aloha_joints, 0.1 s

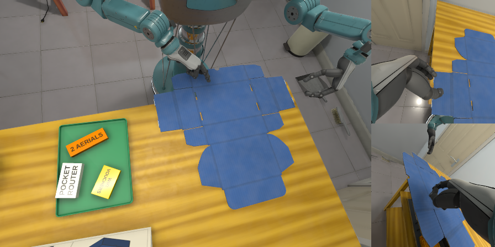R joints -1 38 -27 131 32 -51 -4, 358 -115 844, 18 19 -97, 67 70 26, 0, tips 33 78 95, 29 110 122, 6 41 64. L joints 30 20 13 92 44 -103 43, 501 289 905, -18 -75 -63, -77 -29 57, 37, tips 15 -21 124, 21 -72 125, 5 -74 125. Torso joints 318. Base. Camera 719 -303 1449, -28 19 -94, 23 97 12
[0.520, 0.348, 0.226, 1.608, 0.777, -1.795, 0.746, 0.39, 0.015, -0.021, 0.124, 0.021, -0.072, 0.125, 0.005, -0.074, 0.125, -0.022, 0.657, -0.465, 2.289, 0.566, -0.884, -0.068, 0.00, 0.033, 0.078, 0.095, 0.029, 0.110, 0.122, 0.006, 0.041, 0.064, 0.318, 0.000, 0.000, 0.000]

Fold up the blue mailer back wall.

[0.596, 0.302, 0.261, 1.445, 0.825, -1.765, 0.769, 0.34, 0.015, -0.026, 0.124, 0.021, -0.068, 0.125, 0.005, -0.072, 0.125, -0.132, 0.659, -0.460, 2.271, 0.495, -0.787, -0.073, 0.00, 0.033, 0.078, 0.095, 0.029, 0.109, 0.122, 0.006, 0.041, 0.064, 0.318, 0.000, 0.000, 0.000]
